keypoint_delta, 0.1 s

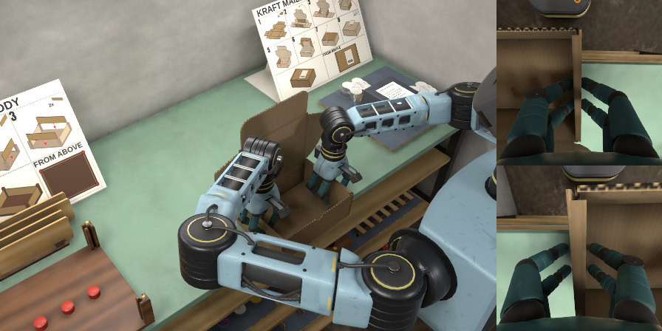R 202 985 944, 0 100 0, -77 0 -63, 27, tips 19 -22 129, 19 21 129, -19 21 129, -19 -20 129. L 25 944 800, 0 100 0, -77 0 -63, 2, tips 19 7 131, 19 -12 131, -19 -11 131, -19 8 130. Base. Camera 1808, 0 69 73, 100 0 0

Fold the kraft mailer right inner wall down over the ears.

R500500500508500506493500494t500496501i500506501m500505502r500493502 L500500500503500503496500497t500473484i500541469m500541469r500460464 B500500500
